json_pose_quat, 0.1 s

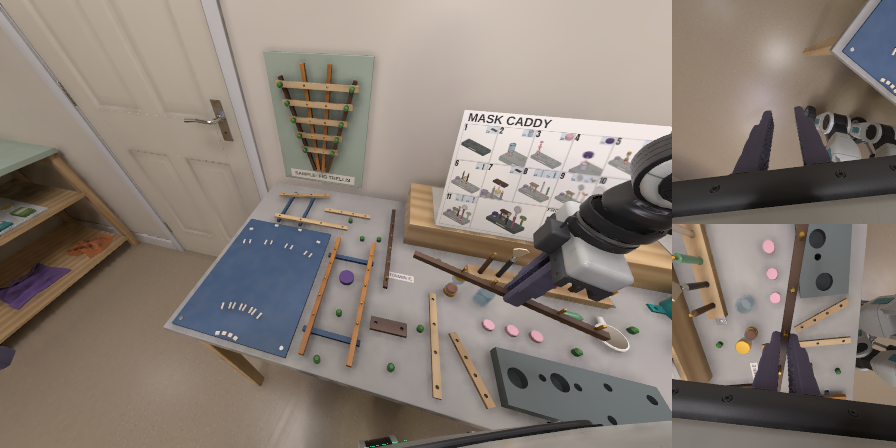R 304 -351 176, 4 4 -100, -80 60 -1, 11. L 290 459 198, 0 0 -100, 37 -93 0, 30. Base. Head -7 45. Camera 151 -10 547, 70 -9 -71, -13 -99 0
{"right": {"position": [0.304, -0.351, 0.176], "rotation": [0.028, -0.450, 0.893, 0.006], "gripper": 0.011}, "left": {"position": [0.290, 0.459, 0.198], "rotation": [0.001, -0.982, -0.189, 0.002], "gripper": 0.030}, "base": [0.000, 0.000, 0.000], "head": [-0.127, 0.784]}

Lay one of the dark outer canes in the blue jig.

{"right": {"position": [0.313, -0.335, 0.176], "rotation": [0.033, -0.477, 0.878, 0.007], "gripper": 0.000}}
